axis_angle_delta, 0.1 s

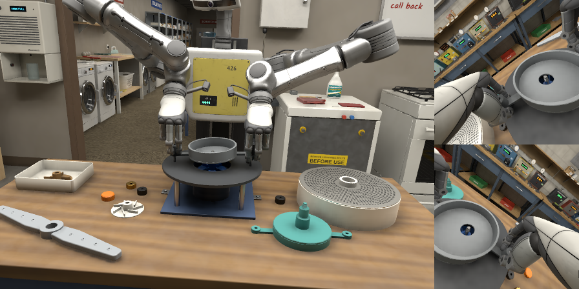R 553 -94 955, 1 1 -100, 100 -1 1, 11, tips 16 34 134, 25 58 133, 6 65 135, -11 47 60. L 550 113 942, 0 0 -100, -100 0 0, 0, tips 17 -42 132, 26 -58 135, 5 -47 130, -12 -46 60. Base. Camera 1382 57 1245, -95 -5 -31, -6 100 4

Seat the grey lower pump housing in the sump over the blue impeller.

right position: -0.1 -0.1 -1.2; rotation: -0.46 0.84 0.30 1.1; gripper: 0.0; thumb: 0.3 2.7 -1.0; index: -0.2 -1.0 -0.3; middle: 0.0 -1.3 -0.6; ring: 0.0 0.0 0.0
left position: 0.0 0.1 0.1; rotation: 0.16 0.89 0.42 0.2; thumb: -0.1 -2.0 -0.9; index: -0.3 1.4 -0.5; middle: 0.0 0.3 -0.2; ring: 0.0 0.0 0.1
base: 0.0 0.0 0.0
